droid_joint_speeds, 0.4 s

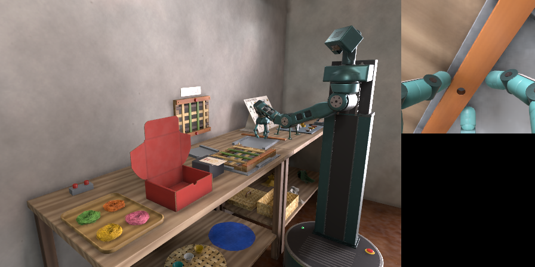R joints 106 59 53 -37 -95 -120, -152 -547 28, 0 0 -100, 100 6 0, 45, tips 0 -31 153, 27 15 153, -27 16 153. Torso joints 503. Base. Camera 1531 289 492, -74 -63 -23, -64 77 -3

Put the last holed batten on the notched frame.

[0.00, 0.00, 0.00, 0.00, 0.00, 0.00, 0.84, 0.000, 0.006, -0.002, -0.008, -0.004, 0.000, 0.019, -0.010, 0.000, 0.000, 0.000, 0.000, 0.000]
